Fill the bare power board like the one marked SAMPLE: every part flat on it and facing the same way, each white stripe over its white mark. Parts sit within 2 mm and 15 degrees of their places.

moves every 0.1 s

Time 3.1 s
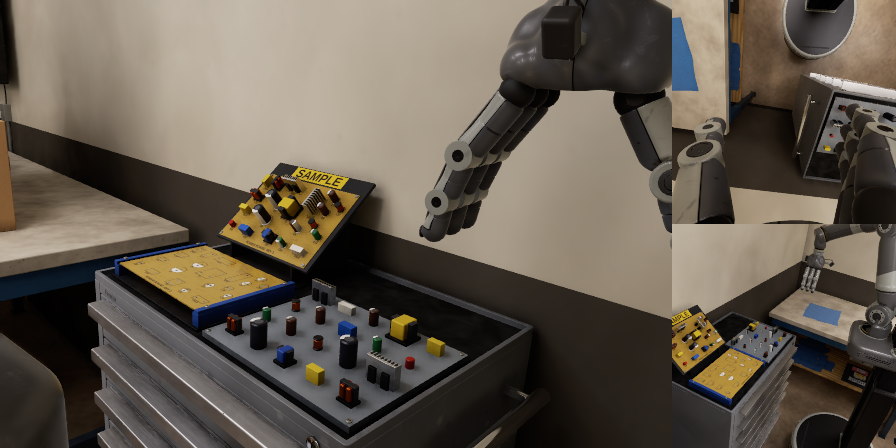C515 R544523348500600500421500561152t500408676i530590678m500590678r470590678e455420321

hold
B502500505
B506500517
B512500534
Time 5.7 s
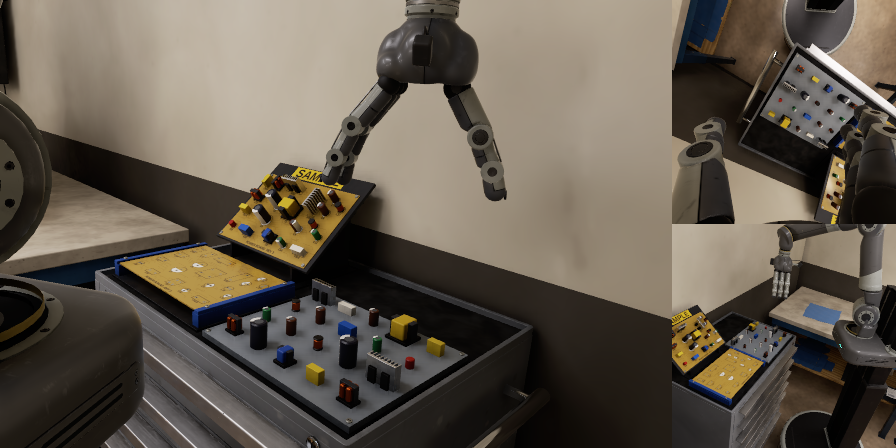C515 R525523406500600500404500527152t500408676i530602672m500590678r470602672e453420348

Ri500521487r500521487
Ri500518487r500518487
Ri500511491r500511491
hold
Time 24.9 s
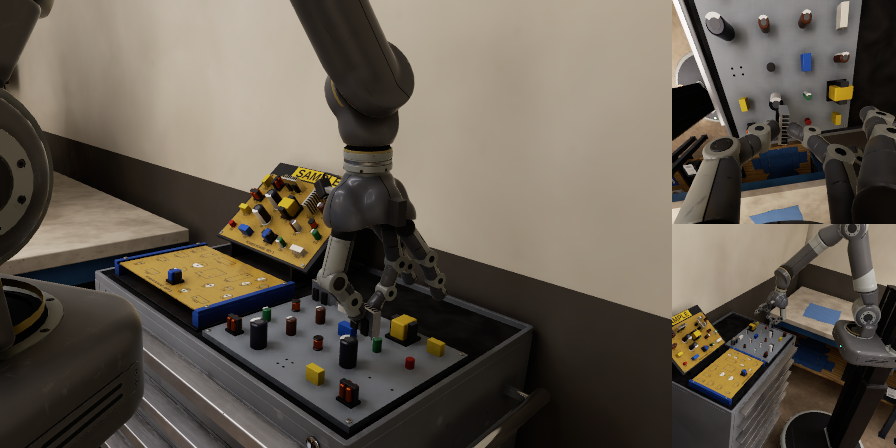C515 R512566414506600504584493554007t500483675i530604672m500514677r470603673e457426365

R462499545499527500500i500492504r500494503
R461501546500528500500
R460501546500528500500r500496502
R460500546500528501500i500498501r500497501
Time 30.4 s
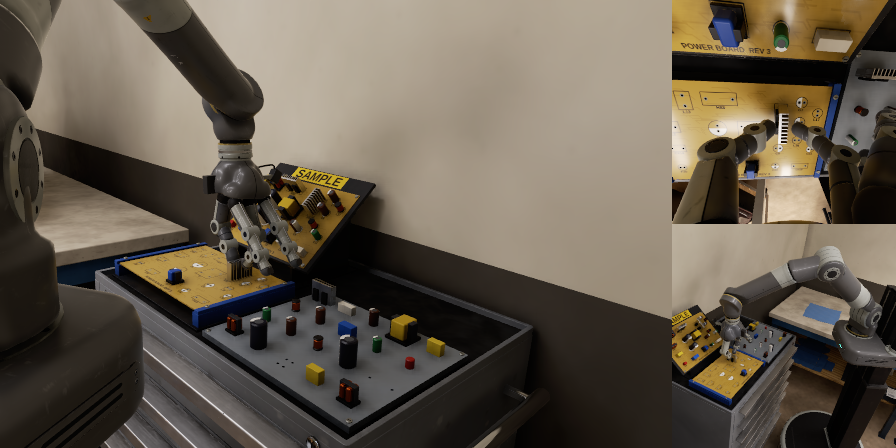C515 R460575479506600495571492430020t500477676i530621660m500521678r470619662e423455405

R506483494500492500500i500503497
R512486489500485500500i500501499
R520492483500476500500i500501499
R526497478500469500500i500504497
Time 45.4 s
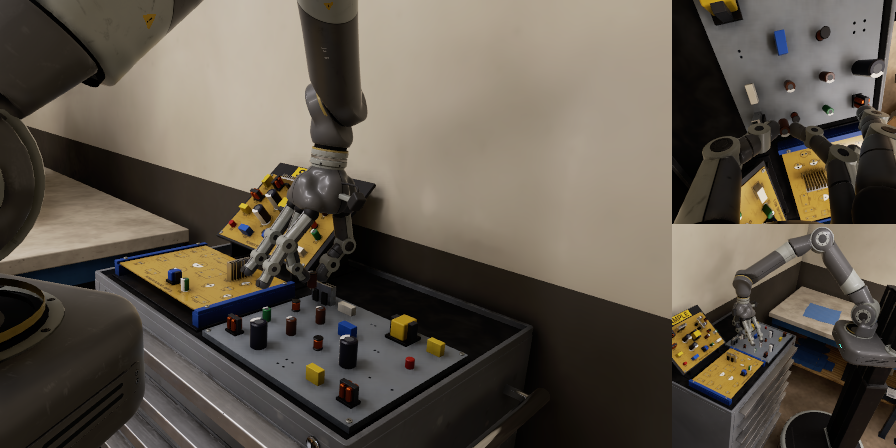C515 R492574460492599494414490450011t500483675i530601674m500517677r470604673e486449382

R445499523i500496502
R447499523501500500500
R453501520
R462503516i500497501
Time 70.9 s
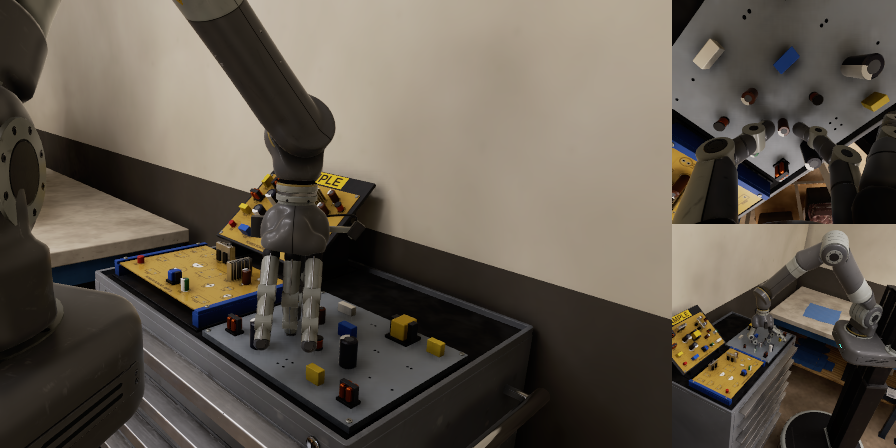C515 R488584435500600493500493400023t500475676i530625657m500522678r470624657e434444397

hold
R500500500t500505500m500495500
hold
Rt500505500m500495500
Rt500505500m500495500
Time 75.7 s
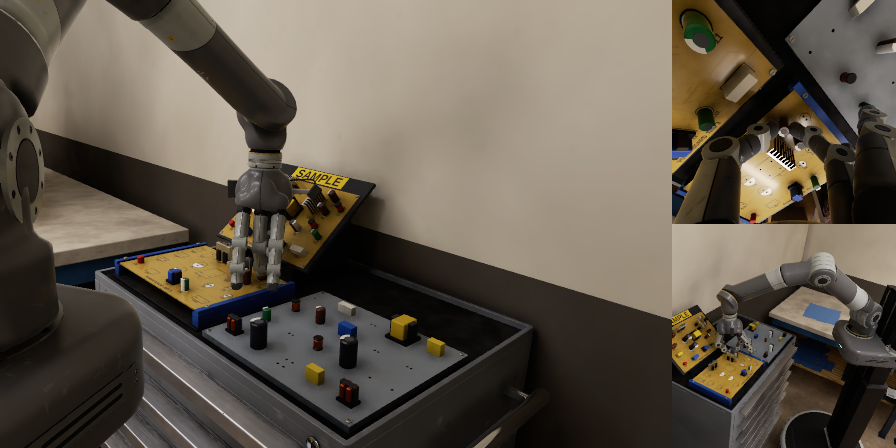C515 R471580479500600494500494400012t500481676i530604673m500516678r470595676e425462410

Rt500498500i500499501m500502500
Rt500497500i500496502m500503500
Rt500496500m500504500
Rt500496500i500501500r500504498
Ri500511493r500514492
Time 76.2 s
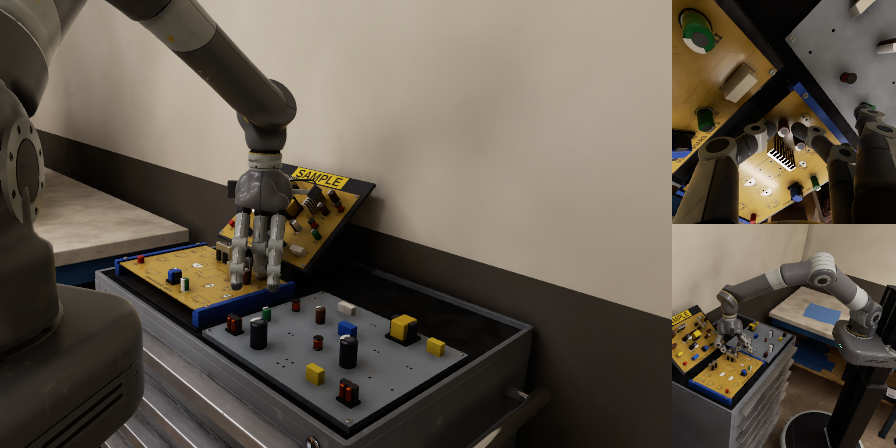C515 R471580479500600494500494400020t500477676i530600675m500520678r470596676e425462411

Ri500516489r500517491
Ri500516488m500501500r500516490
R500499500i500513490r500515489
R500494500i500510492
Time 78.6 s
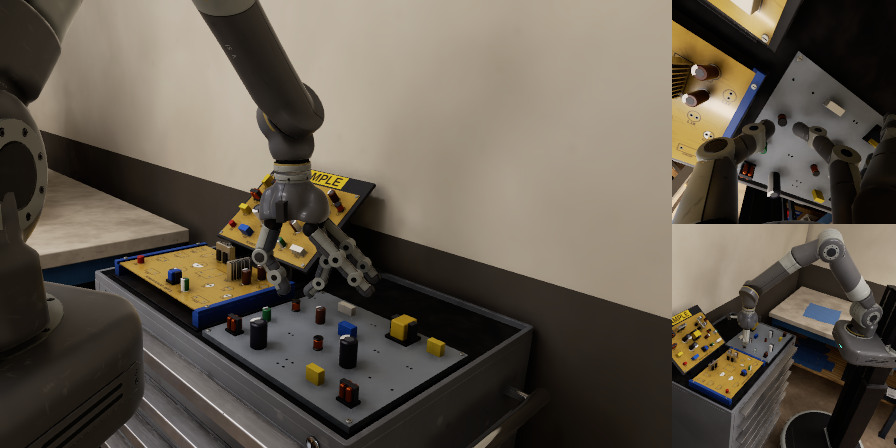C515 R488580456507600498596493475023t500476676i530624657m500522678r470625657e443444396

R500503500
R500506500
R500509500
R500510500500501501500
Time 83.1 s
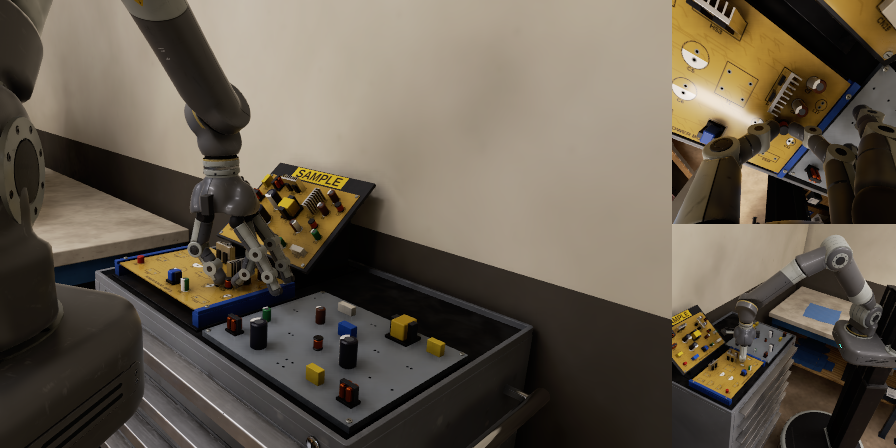C515 R457581467507600498596493474009t500482676i530598675m500515678r470598675e427446399

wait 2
Rt500504499m500493498
Rt500499500m500499500
Rt500498500m500501500
Rt500497500m500503500
Rt500496500m500504500
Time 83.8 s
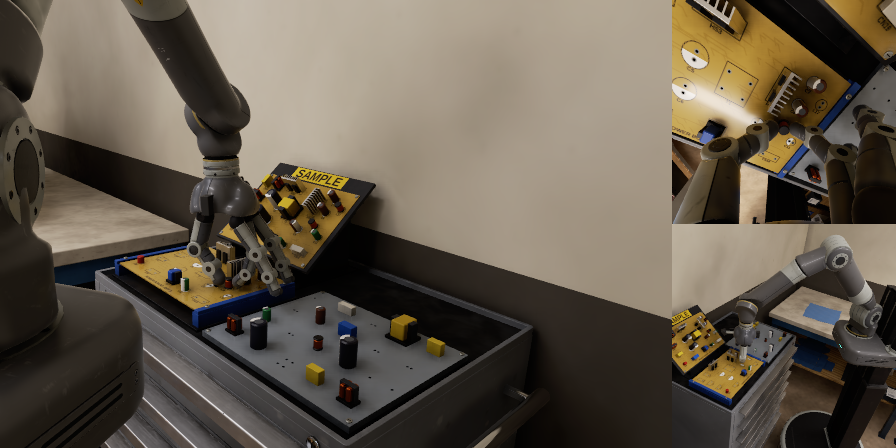C515 R457581467507600498596493474014t500480676i530598675m500518679r470598675e427446399

Rt500492500i500508496m500508499r500507496
Rt500491500i500515491r500514491
Rt500491501i500519487r500519487
Rt500492500i500515489m500502500r500518487
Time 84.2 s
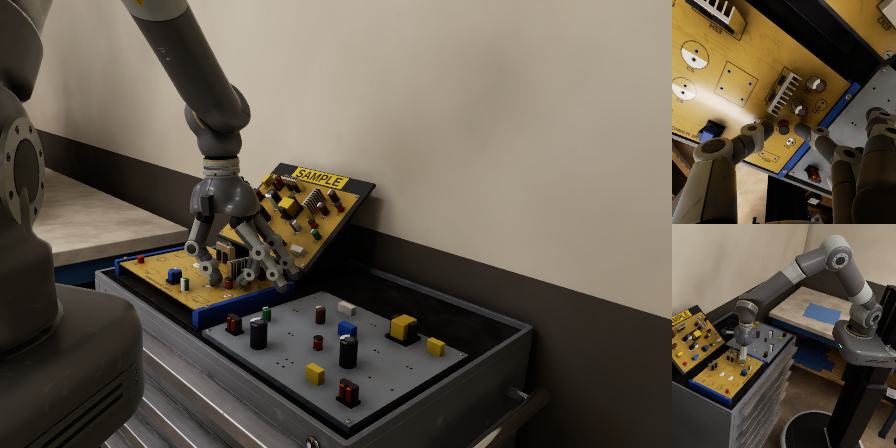C515 R458581467507600498596493474028t500473675i530614666m500525678r470613666e427446399

Rt500494501i500512491r500513490
R500497500t500495501i500508494r500508494
R500492499i500505496
R503486496500499500500t500502500i500502498r500502498
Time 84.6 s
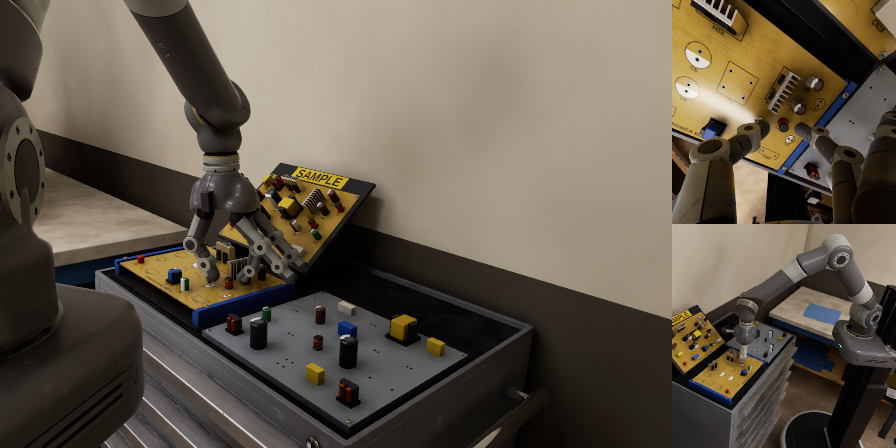C515 R458579466507600498596493474033t500468676i530623658m500525678r470624658e427445398

R508482492500498500500t500504500
R517483485500495500500
R526490476500492500500t500503500i500503497
R535496468500491500500
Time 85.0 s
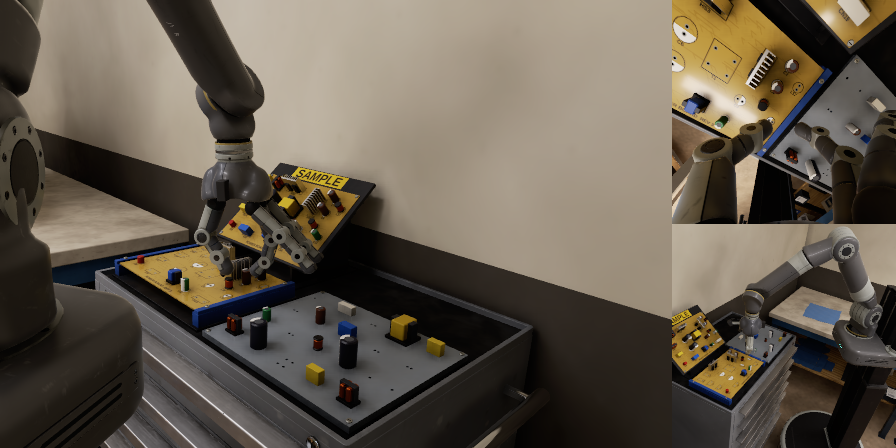C515 R466573458507600499598493483029t500472676i530622660m500525678r470624657e431439391

R540499462500490500500
R542500460499488500500
R542500460499488500500
R543500460500488500500
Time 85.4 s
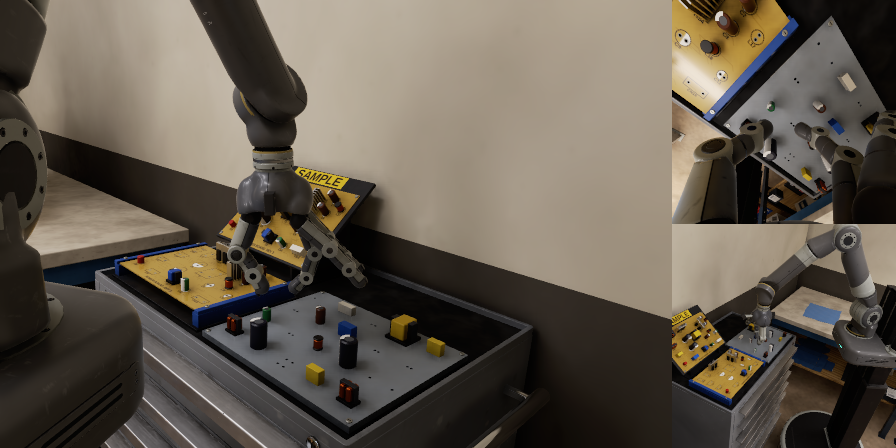C515 R484573439507600500600493501028t500473676i530622660m500525678r470624657e441433383

R543499459500488500500
R542499459499489500500
R541500460499489499500
R536501465500490499500
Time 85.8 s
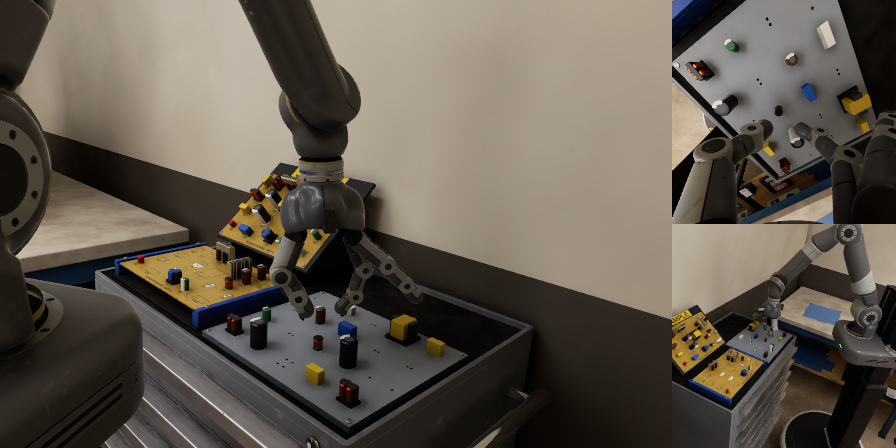C515 R502573421507600502598493519028t500473676i530622660m500525678r470624657e452429374

R528502472500492500500
R520504482499495500500
R511507490499497500500
R504506496
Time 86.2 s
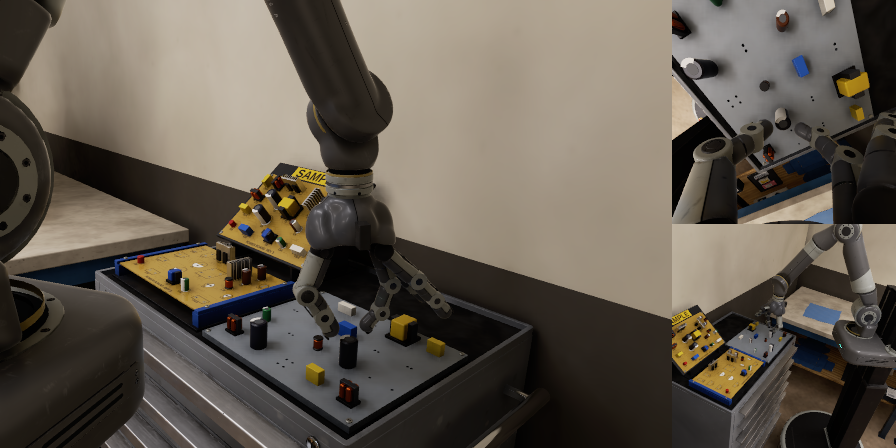C515 R509575414506600502596494526028t500473676i530622660m500525678r470624657e458429371

hold
hold
hold
hold
R500503500t500498500m500502500
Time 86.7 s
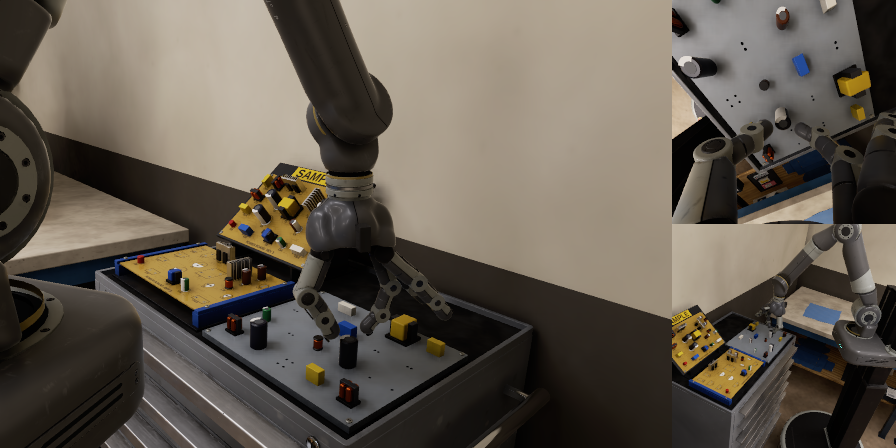C515 R509575414506600502596493526028t500473676i530622660m500525678r470624657e458429372

R500506500
R500509500500500499500
R500510500
R500509500
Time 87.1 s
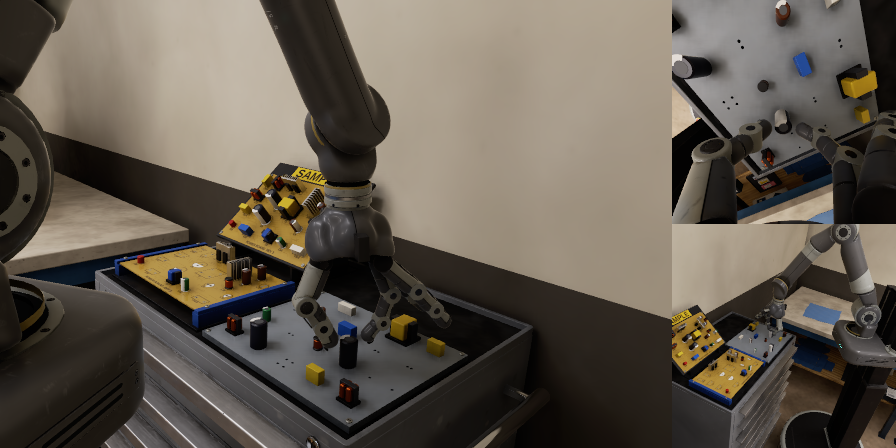C515 R509579414507600502596493526032t500471676i530622660m500527678r470624657e459430374

R500507500
hold
R500501500
hold
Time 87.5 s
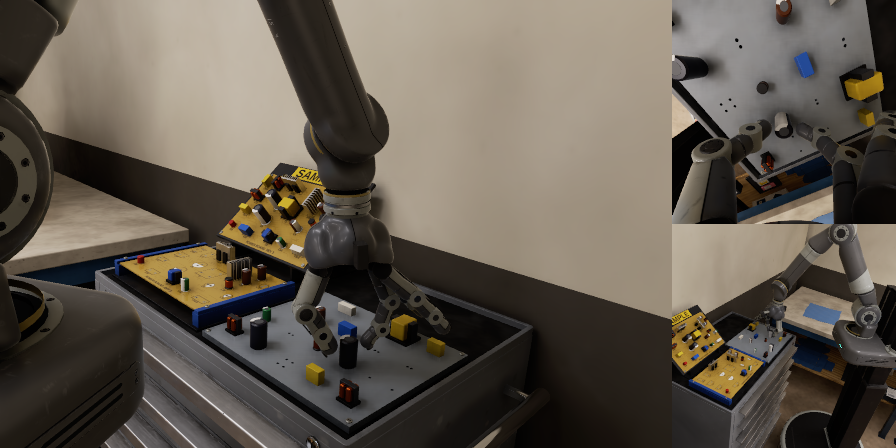C515 R509581414507600502596493526032t500471676i530622660m500527678r470624657e460431375

hold
Rt500506500i500503497m500496500
hold
Rm500496500
Rt500506500m500496500
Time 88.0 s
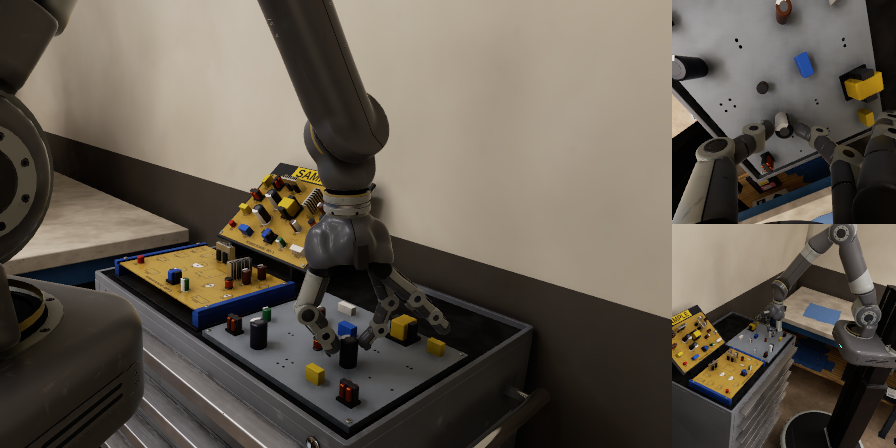C515 R509581414507600502596493526024t500476676i530621660m500523678r470624657e460431375

Rt500506500m500496500
Rt500501500m500499500
Rt500503498i500502498m500494498r500498502
Rt500506497i500498501m500488496r500493506
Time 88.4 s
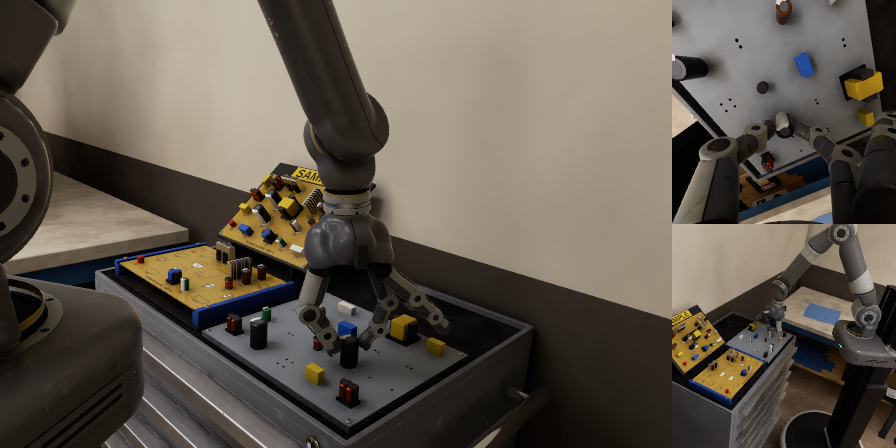C515 R509581414507600502596492526022t500478676i530621660m500523678r470624657e460431375

Rt500508496i500494505m500486495r500493506
Rt500508497i500493505r500492506
R500496500t500509497i500494504r500492506
R500490500i500496503r500492506
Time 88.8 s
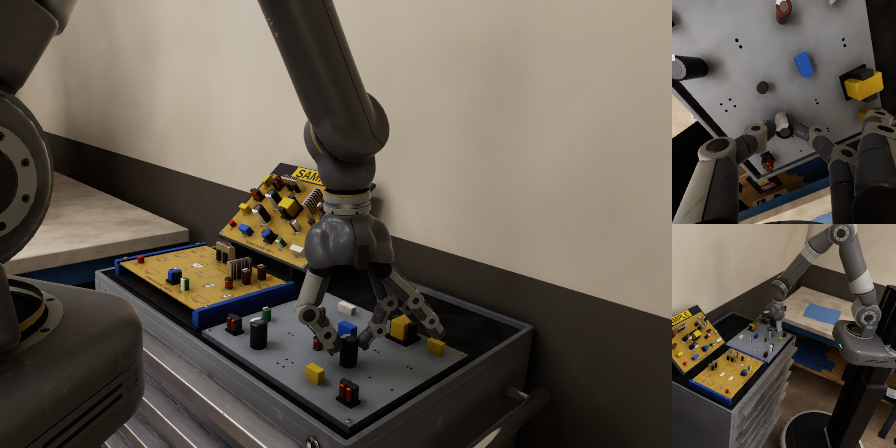C515 R509580414507600502596493526020t500478675i530609669m500521678r470615664e460431375

R497481504500498500500i500499500r500492505
R491473510500494500500i500502499r500492505
R482470519500489500500r500492505
R472471529499484500500i500496502r500492505
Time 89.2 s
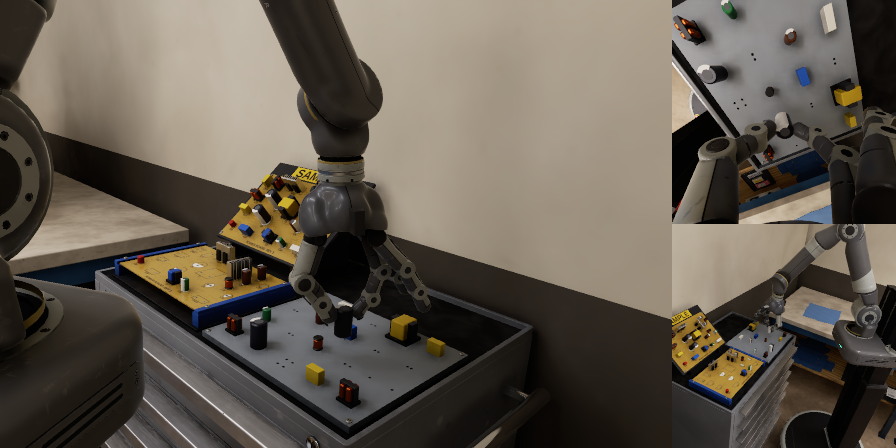C515 R505570418507600503593492535019t500479675i530609670m500521678r470606671e454427369

R465477537499479500500i500498501r500492505
R460486543500475500500i500498501r500494503
R458494545500474501500i500496502
R457498545499474501500
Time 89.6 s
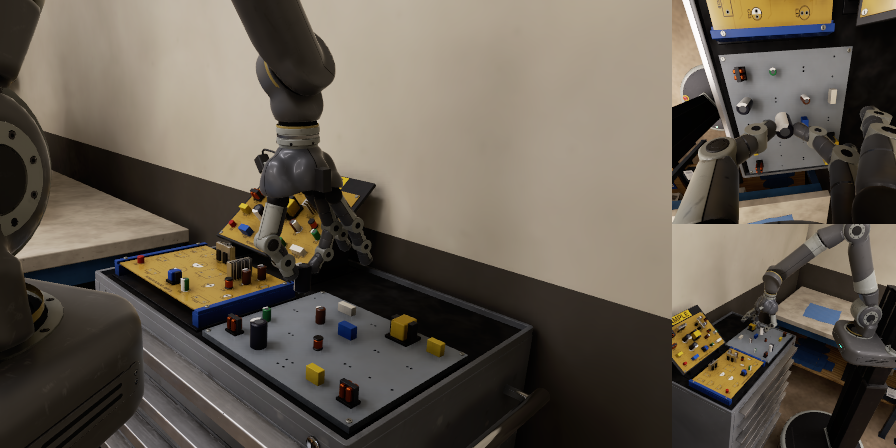C515 R489562437506600505575493565019t500479675i530605672m500521678r470597675e449427370

R457500545500474500500r500498500
R457500545501474500500i500496502r500498501
R458500544500474501500
R458500544500474501500
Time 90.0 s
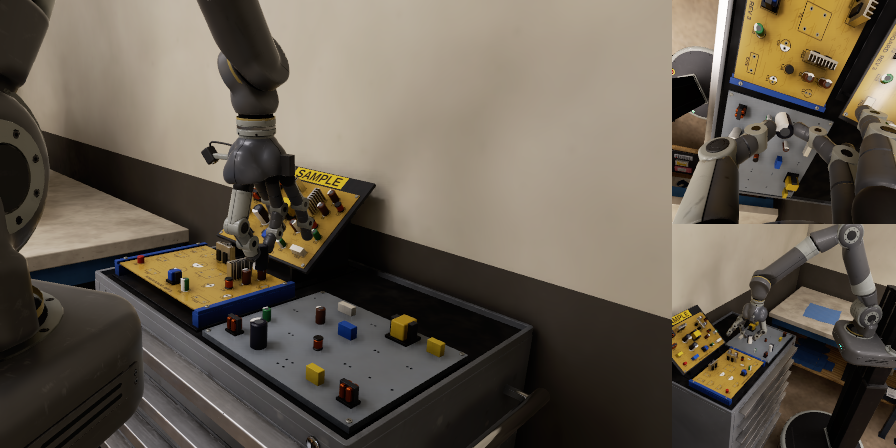C515 R470562457504600505543494590019t500479675i530600674m500521678r470596676e447431380

R458500545501474501500i500497501m500487495r500499500
R457500545501474500500
R458502544501475500500
R458504544501475501500i500497501
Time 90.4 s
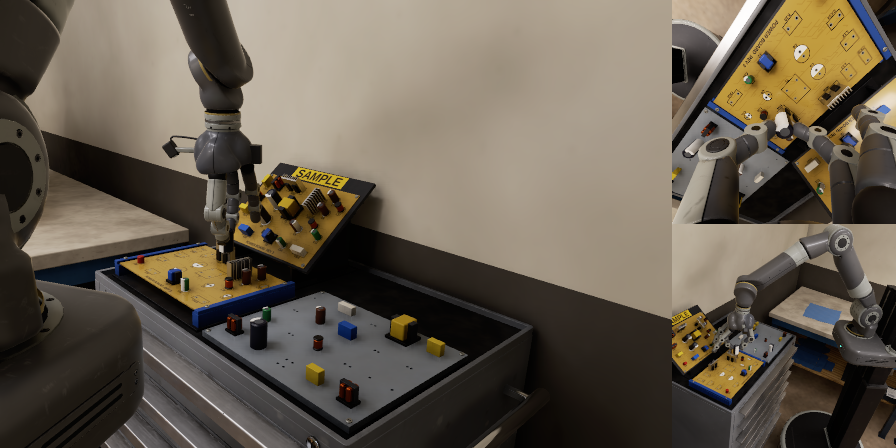C515 R452563478501600506505494600019t500478675i530597675m500521678r470594676e445440391

R463510539501477501500
R470519531501481500500
R479522522501487500500
R489519512501494500500
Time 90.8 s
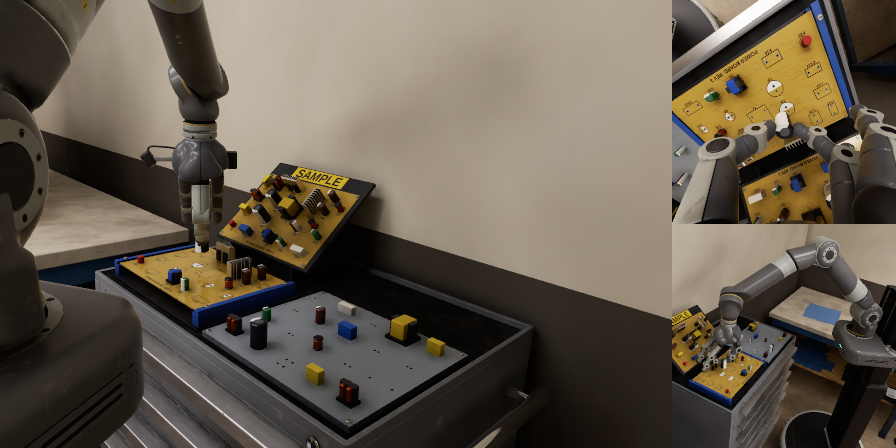C515 R439570493499600506476494597019t500478676i530595676m500521677r470595676e443451403

R497512504501498500500
R500505500
hold
hold
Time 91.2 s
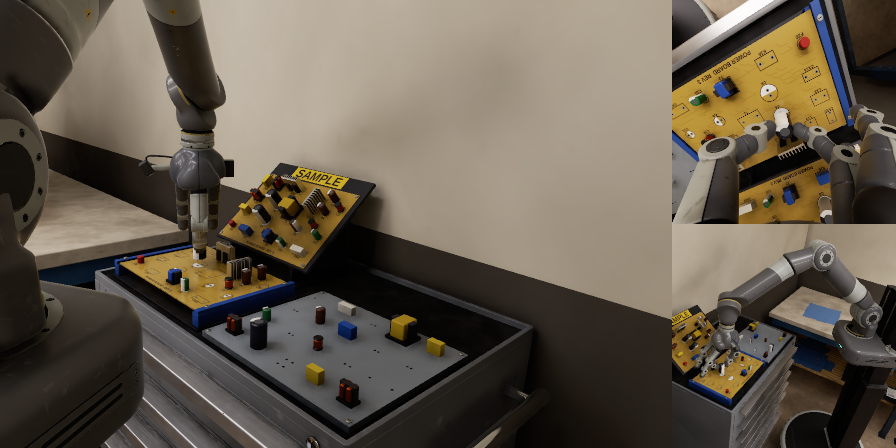C515 R438573494499600506474493596019t500478676i530595676m500521677r470595676e442453405

R501501499501500501500
R501502499502500501500
R501503499502501501500
R500503500
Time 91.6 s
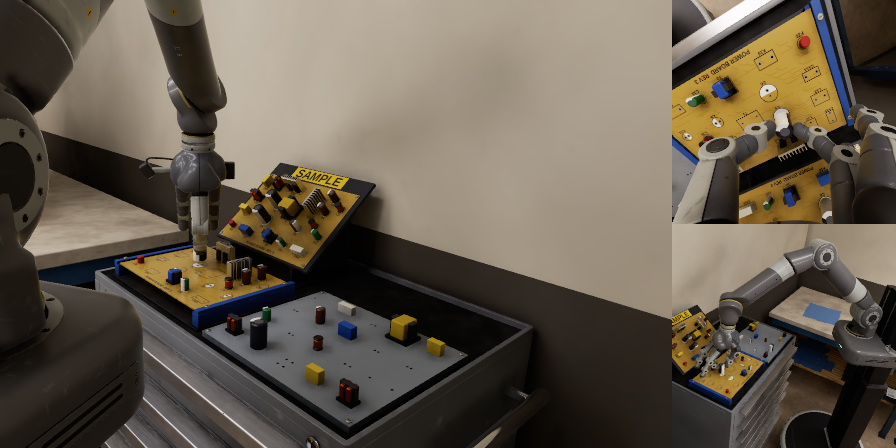C515 R438574494497600509474491596019t500478676i530595676m500521677r470595676e443453404

R500504500
R500505500
R500505499
R500505499
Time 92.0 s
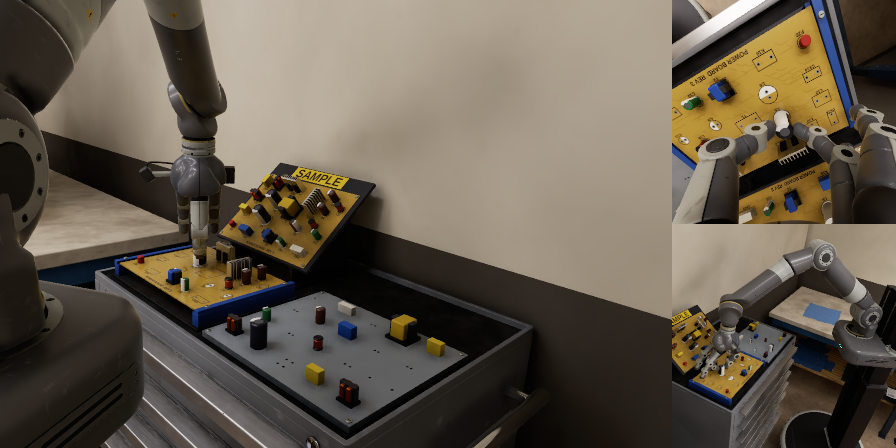C515 R438576494497600509475491596019t500478676i530595676m500521677r470595676e443453405

R500504500
hold
R500500500
hold
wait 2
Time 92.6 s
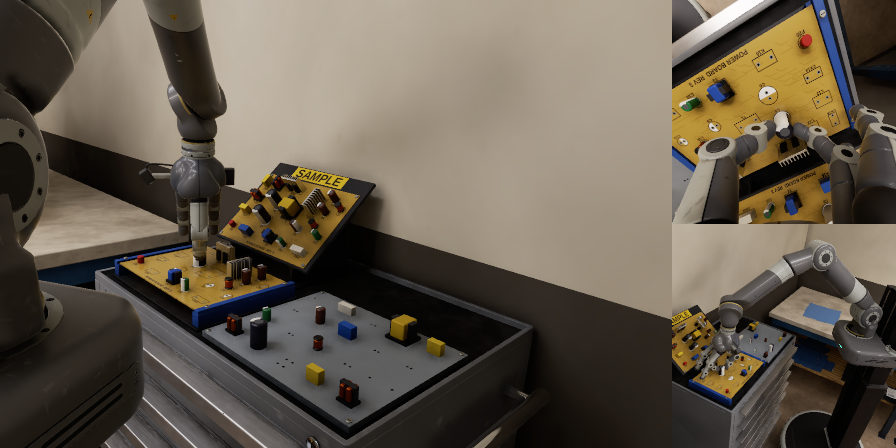C515 R438577494497600509475491596019t500478675i530595676m500521677r470595676e443454405

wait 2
Rt500505499m500492498
Rt500501500m500499500
Rt500499500m500501500
Rt500498500m500502500
Rt500496500m500503500
Rt500496500m500503500
hold
Rt500497500i500514493r500514493
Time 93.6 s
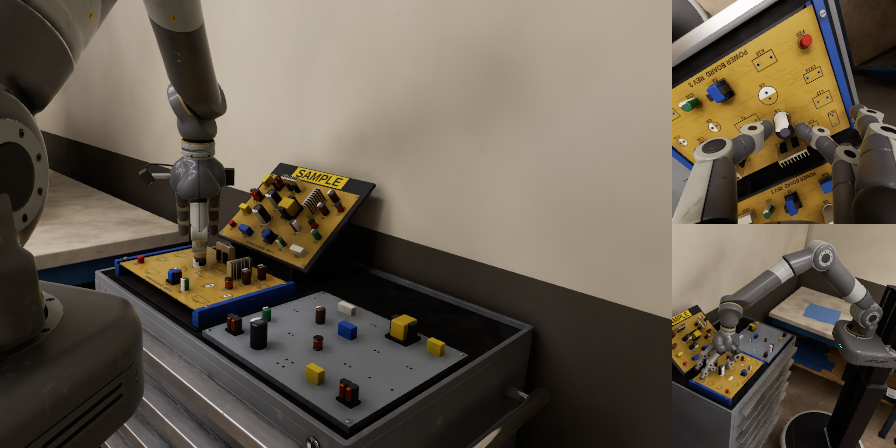C515 R438577494497600509475491596029t500473676i530595676m500526678r470595676e443454405

Rt500497500i500520489m500501500r500520489
Ri500522486r500522486
R501497500i500516489r500516489
R501492500i500511491r500511491
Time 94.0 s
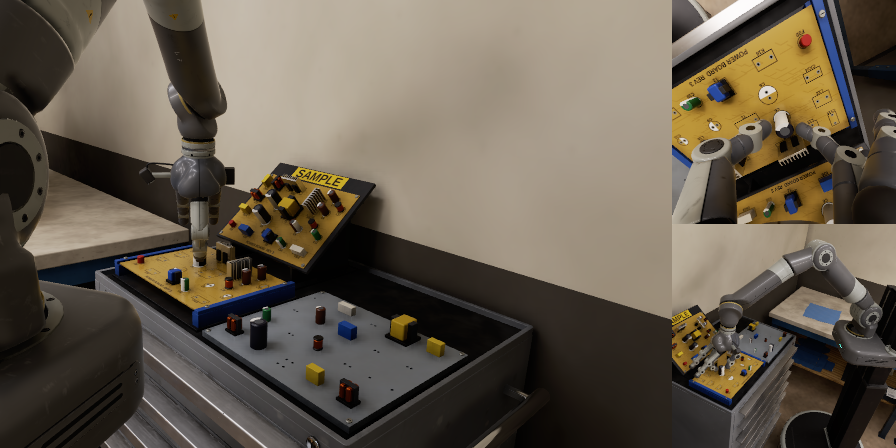C515 R438576494497600509475491596032t500471676i530620661m500526678r470620661e443453405

R503487498i500507494r500507494
R508483493
R517484487i500505496r500505496
R529491479499499500500
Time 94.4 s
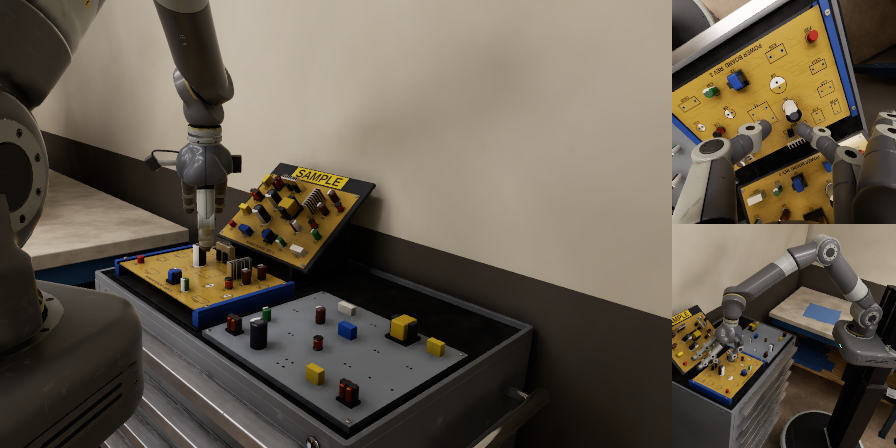C515 R443569489497600509474491596032t500471676i530622659m500526678r470622659e445448401

R539497472
R545499468i500501499r500501499
R548499465
R549500464
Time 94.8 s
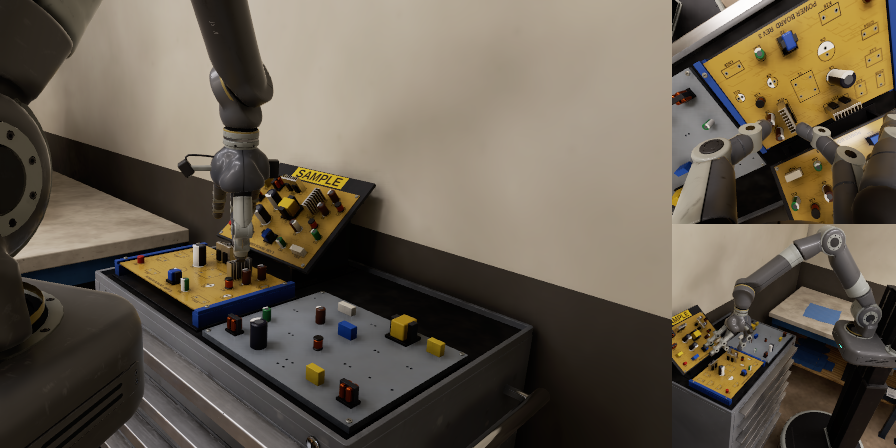C515 R463569474497600509474491596032t500471676i530624657m500526678r470625657e454441391

R549501464
R549500464498500499500
R549500464
R548502465
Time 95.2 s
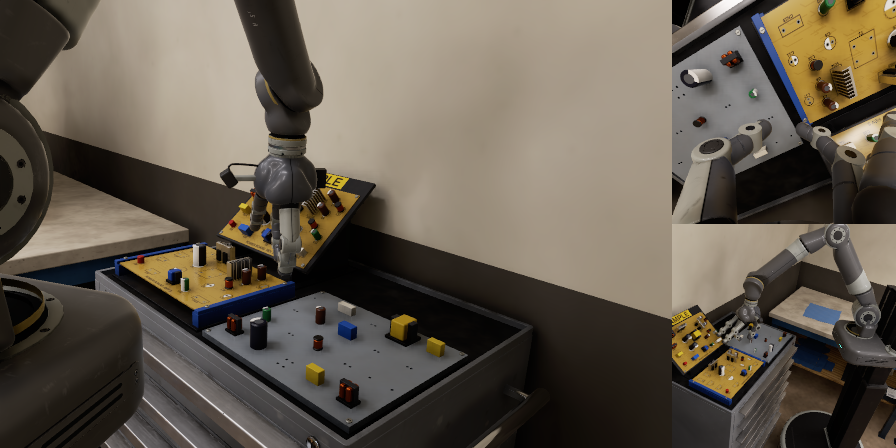C515 R484569457498600508473492596032t500471676i530624657m500526678r470625657e462436382

R544507467
R536515473
R526520481
R514519490
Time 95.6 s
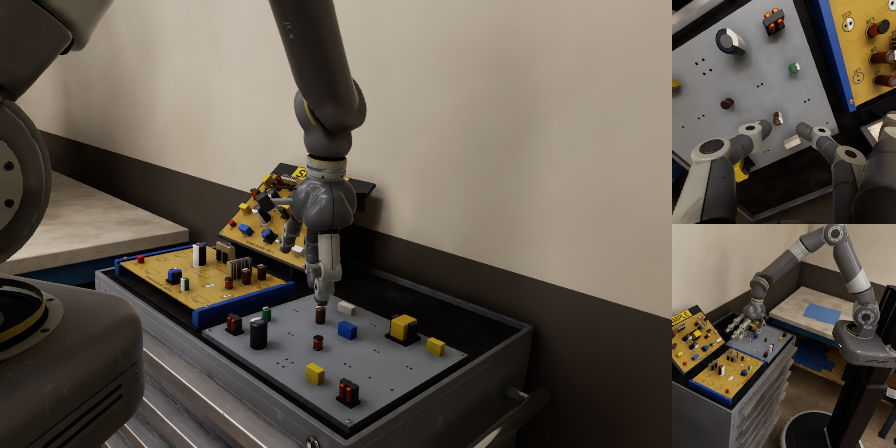C515 R498576446498600507474492596032t500471676i530624657m500526678r470625657e470436378

R506514496
R502506498
R500501499
hold
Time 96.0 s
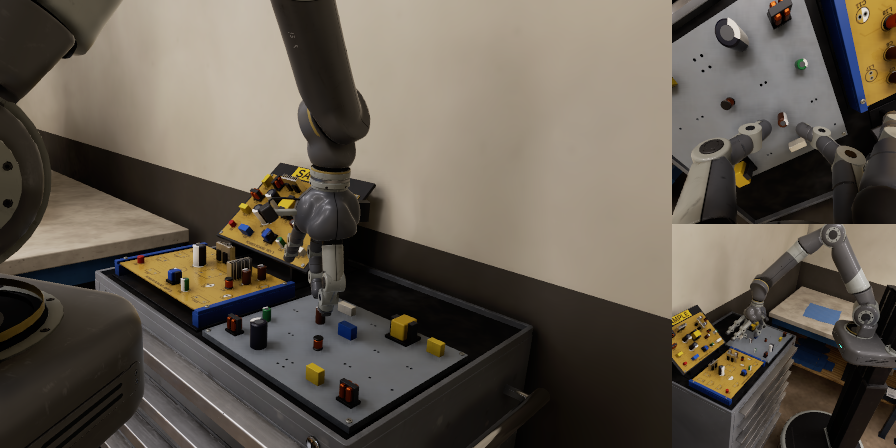C515 R498579446498600507474493596032t500471676i530624657m500526678r470625657e471438379

hold
R500503500t500502500m500499500
R500506500t500504499i500499501m500495499r500498501
R500509500499501500500t500504500i500500499m500497500r500500499
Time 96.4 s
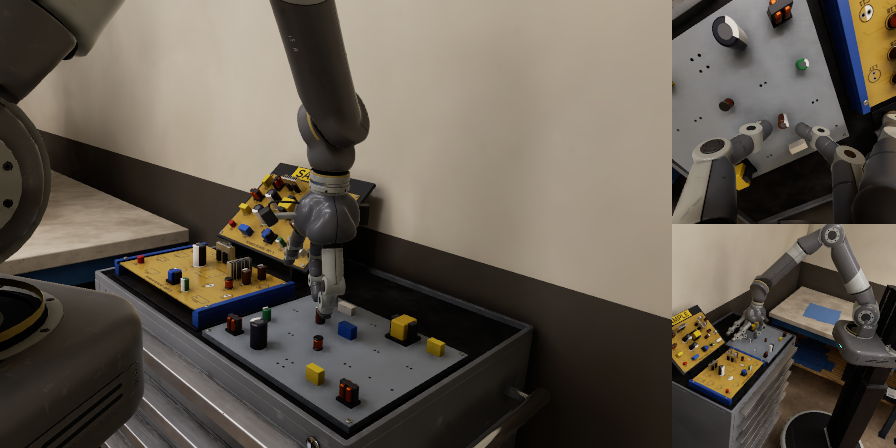C515 R498580446498600507474493596028t500473676i530624657m500524678r470623658e472438380

R500510500t500502499i500499500m500497499r500500499
R500509500t500505499i500497503m500493498r500497503
R500507500t500501500i500501499m500499500r500501500
Rt500504499i500498502m500495499r500499501
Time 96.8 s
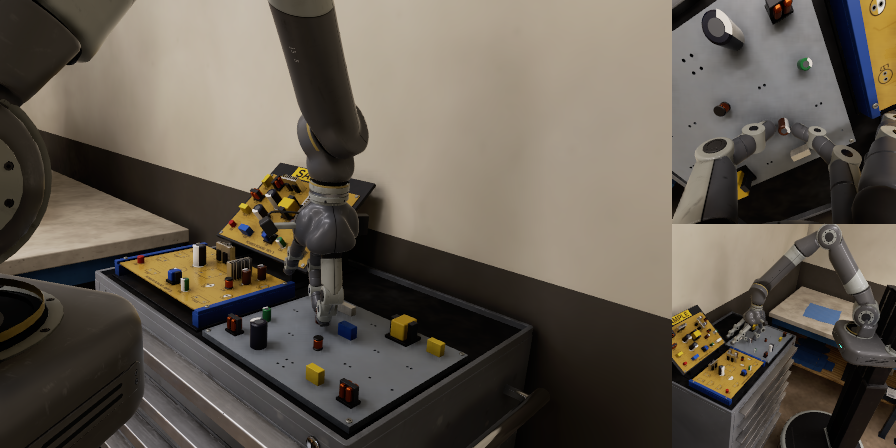C515 R498584446498600506475494596021t500476675i530623659m500520677r470623658e473441382

Rt500499501i500501499m500503502r500502498
Rt500502500i500503498m500498500r500499500
Rt500499501i500505496m500503501r500502499
Rt500503500i500503497m500497500
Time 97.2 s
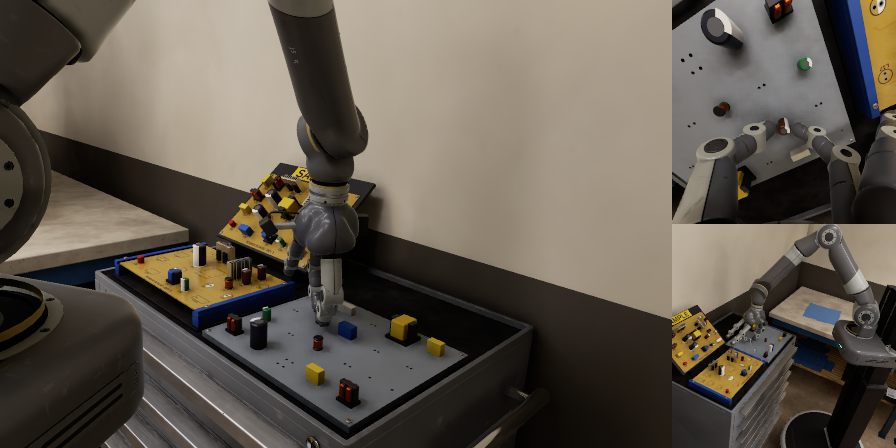C515 R498584446498600506474494596021t500477676i530624658m500520677r470624657e473441382

Rt500504501m500497501
hold
R500500500t500505500m500496500
Rt500506500m500495500
Rt500502499m500498499
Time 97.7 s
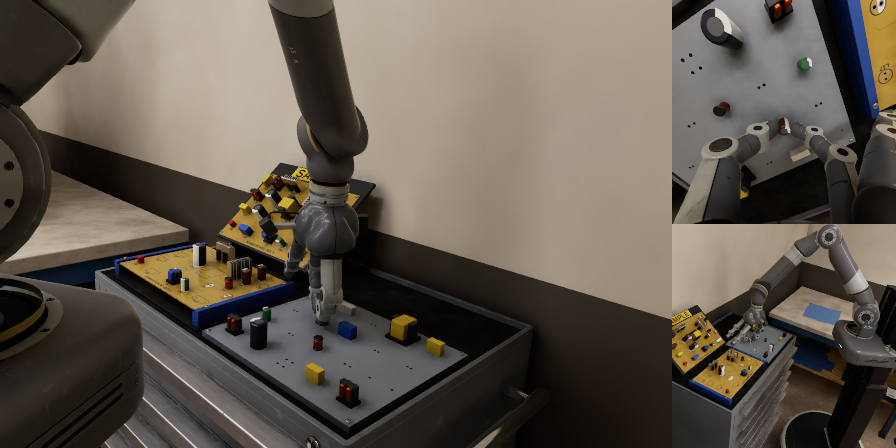C515 R498584446498600506475494596013t500481676i530621660m500517679r470625657e473441382

Rt500504498i500502498m500493497r500498501
Rt500506497i500498501m500488495r500494505
R500499500t500508496i500494504m500486494r500493506
R500494500t500508497i500493505r500492506
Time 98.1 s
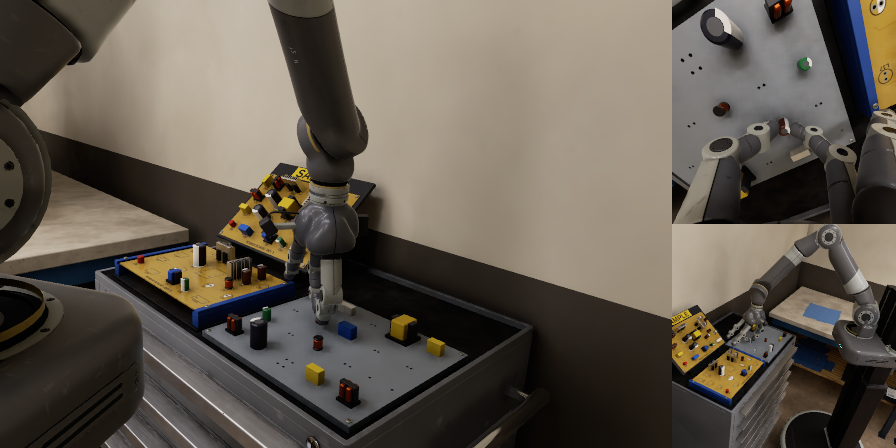C515 R498584446498600506475494596011t500482676i530615665m500516678r470620661e473441382

R499487500500501500500t500508497i500495503r500492506
R497479501500505500500i500498501m500487495r500492506
R494473502500510500500i500501499r500492505
R489473504500519500500i500503498r500492505
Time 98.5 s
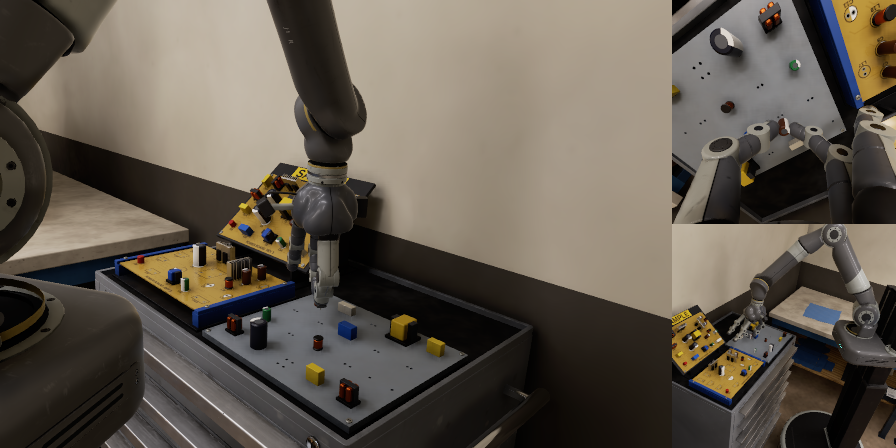C515 R497575446499600507482493598011t500482675i530604673m500516678r470611668e468436379

R484478506500527500500r500492505
R481487508499533500500r500492505
R479495509499536500500r500492505
R478499510500538500500
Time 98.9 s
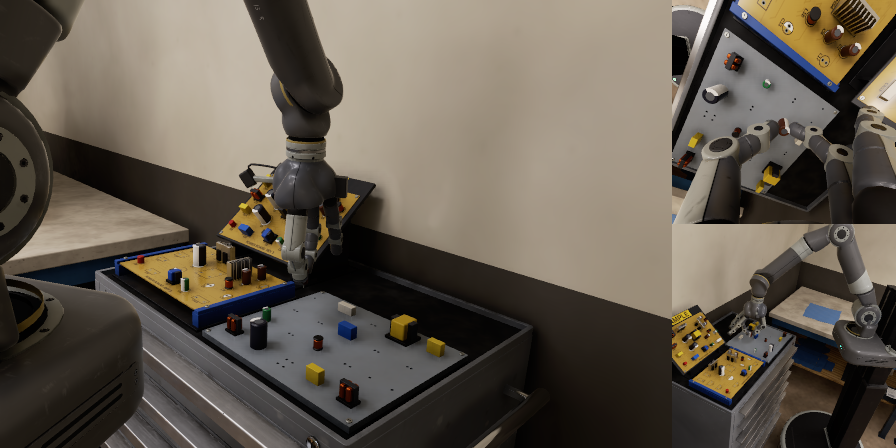C515 R489569450502600506530494595011t500482675i530605673m500516678r470601674e458433379

R478499509500538500500
R478500509500538500500
R478500509500538500500i500503498r500500499
R478500510500538500500
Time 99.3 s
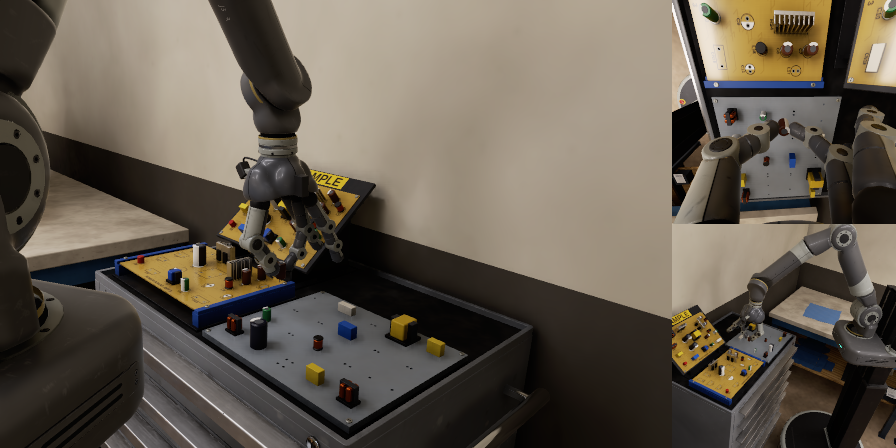C515 R480569454505600504578494562011t500482675i530605672m500516678r470598676e447434384

R479500510500537500500
R478500509500538500500r500497501
R479500509500538500500
R479500509500537500500
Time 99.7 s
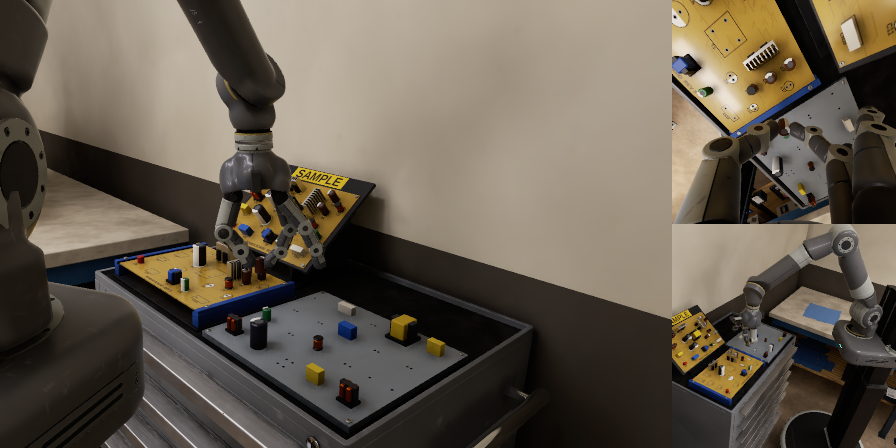C515 R471569459506600501599494509011t500482675i530604673m500516678r470596676e437436388

R479500509500537500500
R478500509501538500500
R478501509500538500500
R479500509500538500500
